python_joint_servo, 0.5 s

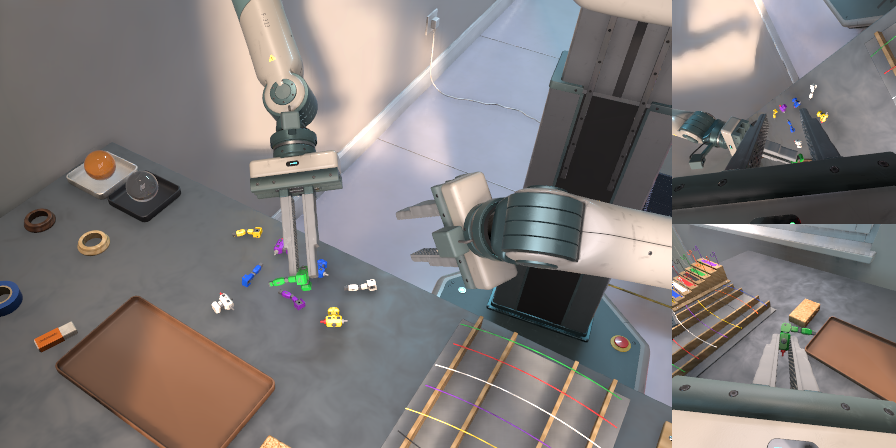R joints 4 72 -49 116 -17 -13 -95, 515 -342 892, 73 44 -53, 42 -89 -16, 15. L joints 46 5 -63 88 -97 78 -148, 441 -207 954, -42 -61 -68, 38 56 -74, 50. Torso joints 844. Camera 1048 -44 1583, -65 -30 -70, -42 91 0
right.servo_j([0.070, 1.255, -0.849, 2.029, -0.301, -0.232, -1.654])
right.gripper.move(0.015)
left.servo_j([0.799, 0.083, -1.098, 1.533, -1.691, 1.363, -2.577])
left.gripper.move(0.050)
torso.move(0.844)

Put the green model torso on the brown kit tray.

right.servo_j([0.566, 1.199, -1.219, 1.862, 0.274, -0.585, -2.249])
right.gripper.move(0.000)
left.servo_j([0.782, 0.105, -1.104, 1.581, -1.698, 1.361, -2.554])
